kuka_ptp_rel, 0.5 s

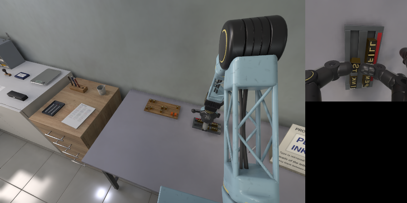R joints -16 41 -14 117 17 14 -5, 677 27 807, 17 -7 -98, 98 -7 17, 10, tips 0 -18 158, 30 95 176, 0 15 160, -30 100 174. Torso joints 493. Camera 18 224 1645, 67 17 -72, 25 -97 0

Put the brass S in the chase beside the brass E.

PTP_REL {A1 0.45, A2 0.54, A3 0.52, A4 -0.01, A5 0.27, A6 -0.84, A7 -0.07}
GRIP(0.0)
